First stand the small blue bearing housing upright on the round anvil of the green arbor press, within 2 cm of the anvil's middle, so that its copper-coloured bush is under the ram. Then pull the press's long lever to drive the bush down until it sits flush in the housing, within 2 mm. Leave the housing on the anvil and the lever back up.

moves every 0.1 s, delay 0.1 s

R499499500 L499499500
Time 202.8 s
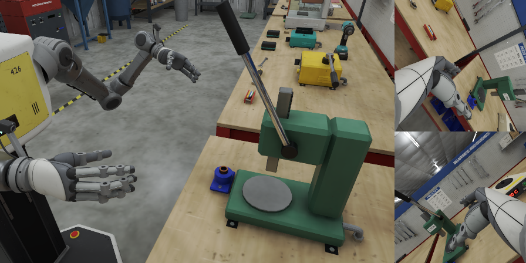C534 R459588355582516555557482420103t509490633i525612635m507613635r489613631e356642302 L484600506531517406417457465104t509510633i525388635m506387635r489387631e392648547

hold
Lr499511501
Lr499545493
Li501500500r500563468
Lr501552444
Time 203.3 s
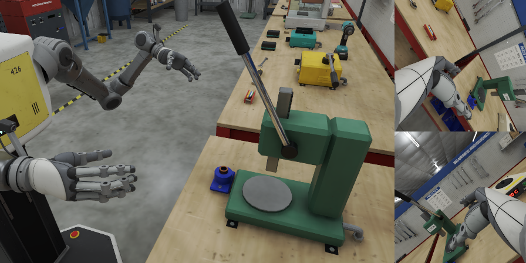C534 R459588355582516555557483420103t509490633i525612635m507613635r489613631e357642302 L484600506531517406417456465104t509510633i525388635m506387635r487420629e392648547

Lr502523451
hold
Lr500500492
Lt500498501i500501500
L500500494502499501500t501494501i500504501m500504500
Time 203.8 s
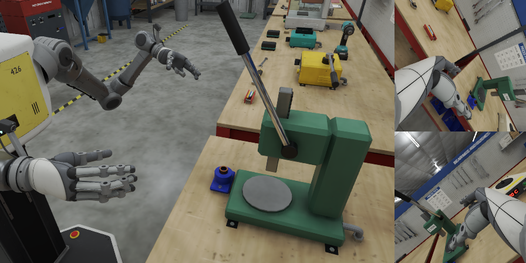C534 R459588355582516555557482420103t509490633i525612635m507613635r489613631e357642302 L484600506531517406417456465104t509510633i526388635m506387635r489457572e392648547

L502501486505498503500t501495501i500506501m500505500
L506502473508496505500t500497500i500506500m500505500
L511504460511495507500m500505500e530482508
L513506453514494508500i500503500m500505500e542476507
L513507451515493509500i500502500e552470504
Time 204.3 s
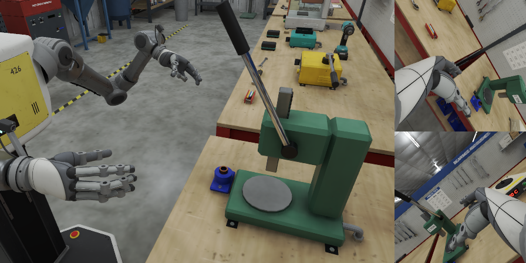C534 R459588355582516555557482420103t509490633i525612635m507613635r489613631e357642302 L488603493534531411423455455094t509505634i526396635m506395635r489457572e399644550

L512507451515492509500t499499500i500503500r500500499e559467498
R498499499 L512507451515493509500t500484502i499510501m500509500r500500497e564461491
L511508450516493508500t500499500i500499500m501500500r501500500e565451490
L511509449515493507500t500500499m500498500r500500501e565443486
L510511449513493503500e559447479
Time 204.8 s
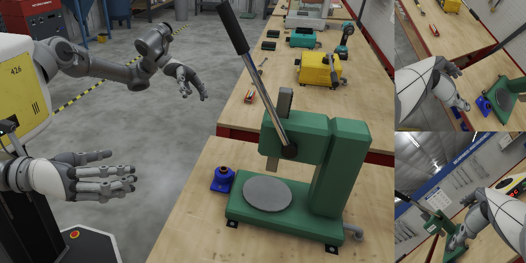C534 R459588355582516555557482420103t509490633i525612635m507613635r489613631e357642301 L496610465539560430439460432085t510500635i525399636m507399635r489457571e435619547

L508514450511494498500t499494501i500504500m500504500r500500499e551458471
L505517449510495493500t500480502i499512501m500512500r500500497e545468464
L501520449509495491500t500501500i500499500m501500500r500499500e541477457
L499524451508496491500t499507498m500494500r500500501e536482452
L497529454508496491500r500500502e532485450
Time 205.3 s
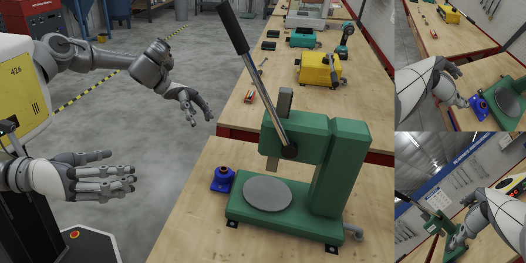C534 R459588355582516555557483420103t509490633i525612635m507613635r489613631e357642301 L500619442551566445444478420075t511493636i525402636m507403636r489456570e454605533

L500533460508496491500e527487450
L505536465508496491500e523488451
L510534473507496492500e517491457
L511527482505497494500e511493467
L508517491503498497500e506495480
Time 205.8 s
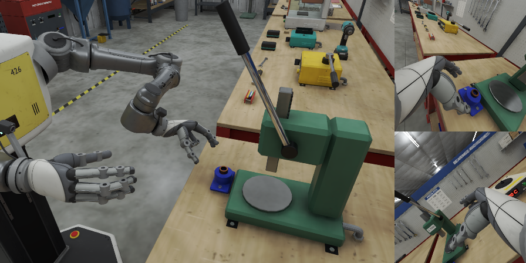C534 R459588354582516555557483420103t509490633i525612635m507613635r489613631e357642301 L505637424567563459449499414087t510500634i526398636m507397635r489457571e469598505

R498499502
hold
hold
hold
hold
hold
